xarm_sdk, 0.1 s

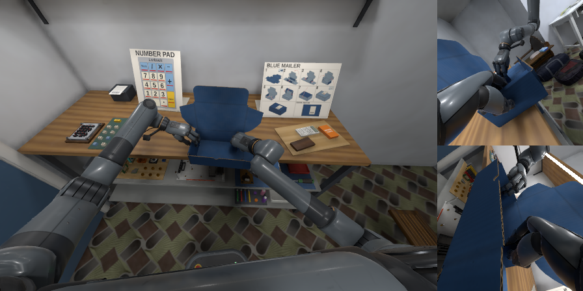R 568 -145 903, 55 -11 -83, 58 76 28, 0, tips 10 40 121, 24 51 124, 6 53 126, -14 43 56. L 594 80 911, -5 -35 -93, 19 91 -36, 10, tips 18 -48 122, 26 -75 124, 6 -75 124, -14 -43 56. Base. Head -6 49. Camera 121 -6 1434, 65 -7 -76, -10 -100 0
right.set_servo_cartesian([568.2, -144.8, 902.7, 161.4, 28.9, 133.4])
right.set_gripper_position(0)
right.move_thumb(10.5, 39.8, 121.1)
right.move_index(23.8, 51.2, 124.4)
right.move_middle(5.6, 52.7, 126.0)
right.move_ring(-13.6, 43.0, 56.2)
left.set_servo_cartesian([593.6, 79.7, 910.6, -159.1, 1.3, 168.9])
left.set_gripper_position(90)
left.move_thumb(17.6, -48.1, 121.7)
left.move_index(26.1, -74.6, 124.2)
left.move_middle(5.6, -74.9, 124.1)
left.move_ring(-13.6, -42.8, 55.9)
base.move(0.0, 0.0, 0.0)
head.move(-5.7, 49.4)

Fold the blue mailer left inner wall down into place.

right.set_servo_cartesian([569.3, -144.5, 888.5, 162.4, 27.8, 133.9])
right.move_thumb(19.0, 63.8, 110.4)
right.move_index(22.8, 35.4, 117.0)
right.move_middle(5.6, 34.8, 115.7)
right.move_ring(-13.6, 43.1, 56.1)
left.set_servo_cartesian([594.7, 78.3, 888.7, -159.5, 0.2, 168.9])
left.set_gripper_position(4)
left.move_thumb(18.2, -52.6, 120.1)
left.move_index(26.0, -71.3, 123.8)
left.move_middle(5.6, -69.4, 122.9)
left.move_ring(-13.5, -42.7, 56.5)
head.move(-5.9, 49.4)
